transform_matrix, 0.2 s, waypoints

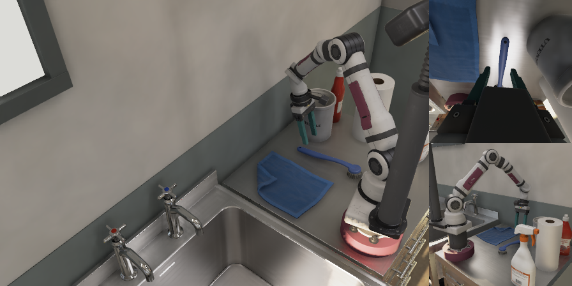R 284 -240 93, -26 0 -97, -19 -98 4, 46. Camera -70 873 1038, 43 -64 -64, -86 -51 -7
matrix: 0.948 -0.186 -0.258 0.284 -0.191 -0.982 0.005 -0.240 -0.254 0.045 -0.966 0.093; gripper: 0.046

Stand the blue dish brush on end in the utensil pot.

matrix: 0.948 -0.186 -0.257 0.283 -0.193 -0.981 -0.003 -0.244 -0.252 0.052 -0.966 0.087
